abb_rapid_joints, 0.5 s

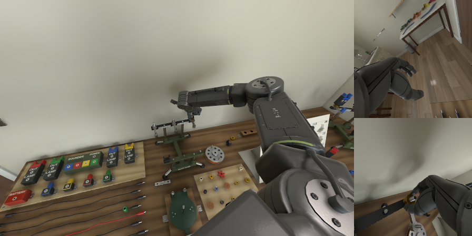R joints 92 53 -116 87 55 -77 115, 568 -400 1020, 1 0 -100, 36 -93 0, 13, tips 13 21 104, 14 56 105, 6 38 53, -8 34 48, -18 34 44. L joints 108 71 -125 61 66 -75 91, 470 686 1108, -1 0 -100, 8 -100 0, 44, tips 12 -11 105, 20 -67 105, 6 -68 105, -8 -34 55, -18 -33 50. Torso joints 864. Base. Head -30 43. Camera 127 -40 1539, 63 -37 -68, -51 -86 0
T_ROB_R: MoveAbsJ [91.6,52.5,-115.8,86.7,55.3,-77.2,114.6], vmax, fine, tool0;
T_ROB_R: g_MoveTo 13.0;
T_ROB_R: Set_thumb [12.9,21.2,104.2];
T_ROB_R: Set_index [13.8,55.6,105.3];
T_ROB_R: Set_middle [5.6,37.9,52.9];
T_ROB_R: Set_ring [-8.5,34.0,48.0];
T_ROB_R: Set_little [-18.1,33.8,43.6];
T_ROB_L: MoveAbsJ [107.7,71.1,-125.0,61.0,65.8,-74.7,90.7], vmax, fine, tool0;
T_ROB_L: g_MoveTo 44.2;
T_ROB_L: Set_thumb [12.4,-10.8,104.6];
T_ROB_L: Set_index [20.3,-67.2,105.1];
T_ROB_L: Set_middle [5.7,-67.9,104.9];
T_ROB_L: Set_ring [-7.9,-33.8,55.1];
T_ROB_L: Set_little [-18.1,-33.2,49.8];
Set_torso [863.8];
Set_base [0.0,0.0,0.0];
Set_head [-30.4,43.1];

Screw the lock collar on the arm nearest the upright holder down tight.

T_ROB_R: MoveAbsJ [91.6,51.5,-115.8,85.8,55.9,-78.9,115.6], vmax, fine, tool0;
T_ROB_R: g_MoveTo 0.0;
T_ROB_R: Set_thumb [15.7,37.1,99.0];
T_ROB_R: Set_index [14.8,38.6,99.3];
T_ROB_R: Set_middle [5.6,38.1,52.7];
T_ROB_R: Set_ring [-8.8,34.3,47.8];
T_ROB_R: Set_little [-18.1,35.0,42.5];
T_ROB_L: MoveAbsJ [107.8,71.1,-124.9,61.0,65.8,-74.8,90.6], vmax, fine, tool0;
T_ROB_L: g_MoveTo 44.4;
T_ROB_L: Set_thumb [12.5,-10.9,104.6];
T_ROB_L: Set_index [20.3,-67.4,105.1];
T_ROB_L: Set_middle [5.7,-68.0,104.8];
T_ROB_L: Set_ring [-7.9,-33.7,54.6];
T_ROB_L: Set_little [-18.0,-33.3,49.8];
Set_head [-30.3,43.1];
